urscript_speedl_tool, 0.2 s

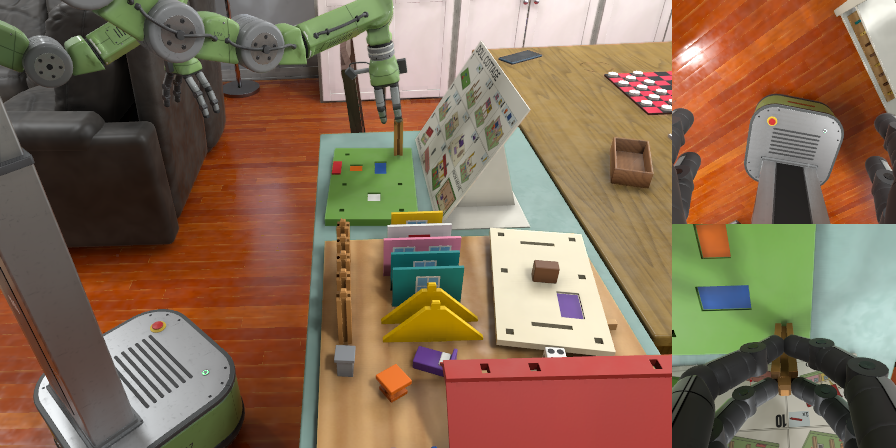R 110 557 1257, 15 99 -1, 7 0 100, 0, tips 18 -6 146, 18 7 146, -18 12 147, -18 -12 147. L -406 552 1365, 0 100 0, 82 0 -57, 126, tips 18 74 147, 18 -74 147, -18 -74 147, -18 74 147. Base. Camera 679, -2 57 82, 100 4 0

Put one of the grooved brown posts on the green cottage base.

speedl(in_tool([-0.006, 0.002, -0.008, 0.00, 0.00, 0.00]), a=5) # right
rq_move(234) # right
set_thumb([0.000, -0.049, 0.009]) # right
set_index([0.000, 0.045, 0.008]) # right
set_middle([0.000, 0.043, 0.006]) # right
set_ring([0.000, -0.040, 0.006]) # right
speedl(in_tool([0.002, 0.002, 0.001, 0.00, 0.00, 0.00]), a=5) # left
rq_move(0) # left
set_thumb([0.000, 0.000, 0.000]) # left
set_index([0.000, 0.000, 0.000]) # left
set_middle([0.000, 0.000, 0.000]) # left
set_ring([0.000, 0.000, 0.000]) # left
set_base([0.000, 0.000, 0.00])
